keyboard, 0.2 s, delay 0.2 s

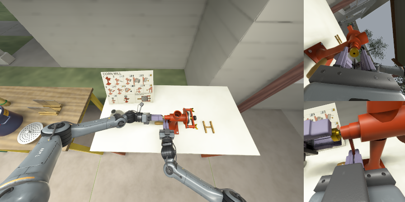R 99 708 261, 1 19 98, 100 -1 -1, 7. L 59 642 269, 100 0 -2, -1 -82 -57, 40. Base. Camera 831, 0 85 53, 100 0 0

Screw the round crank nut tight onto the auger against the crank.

R> x7 L> a1 k22 j1
